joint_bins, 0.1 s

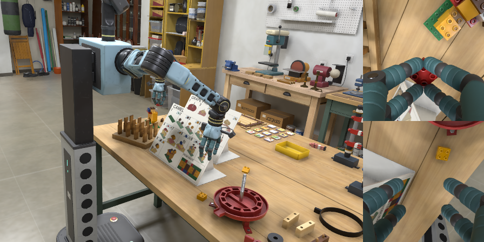R joints 51 112 -83 105 102 -62 142, 259 -545 971, -4 9 -99, -88 -47 0, 45, tips 19 -31 131, 19 31 131, -19 31 131, -19 -31 131. L joints 75 46 -90 99 78 -81 -97, 475 185 968, 0 0 -100, 87 49 0, 0, tips 20 7 130, 19 -8 130, -19 -8 130, -19 9 130. Torso joints 807. Base. Camera -543 -1379 1501, 58 75 -33, 80 -59 7

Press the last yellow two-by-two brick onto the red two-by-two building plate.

126 119 116 113 138 139 122 103 128 128 128 128 128 128 128 128 128 128 128 128 126 129 127 122 128 132 123 0 128 128 128 128 128 128 128 128 128 128 128 128 128 128 128 128
